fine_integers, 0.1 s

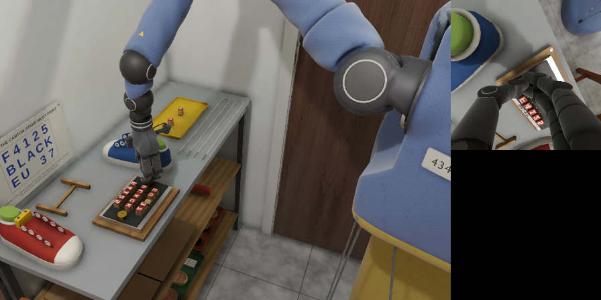R 265 -760 884, 0 0 -100, 35 94 0, 0, tips 0 -5 175, 15 2 176, -15 2 176. Base. Camera 856 -39 1670, -64 -47 -60, -61 80 2
26485,-76047,88397,5635,30876,15,0,0,-532,17544,1517,218,17601,-1517,240,17612,0,0,0

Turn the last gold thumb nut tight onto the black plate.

26269,-75970,87393,9487,29922,15,0,0,1836,16134,1517,-1482,16750,-1517,-1515,16748,-8,1,-5
